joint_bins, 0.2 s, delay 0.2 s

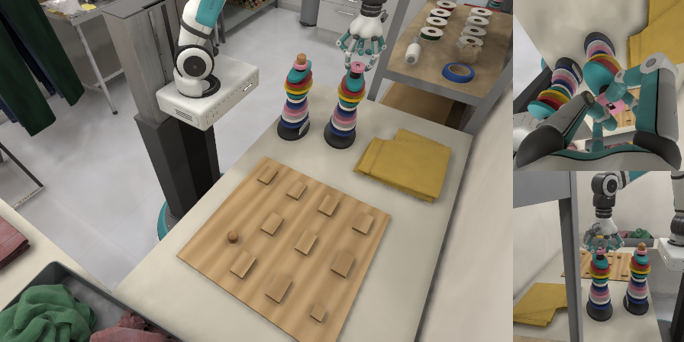R joints -43 20 93 -4 68 112, 468 356 301, 3 -7 -100, 39 -92 8, 66, tips 0 28 100, 26 -8 108, 29 37 147, -30 37 147, -26 -8 108. Torso joints 690. Base. Camera 719 -626 842, -37 54 -76, 83 56 0

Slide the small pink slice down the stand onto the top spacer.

128 129 130 128 125 128 82 128 128 128 128 128 128 128 128 128 128 128 128 128 128 128 128 128 128 128
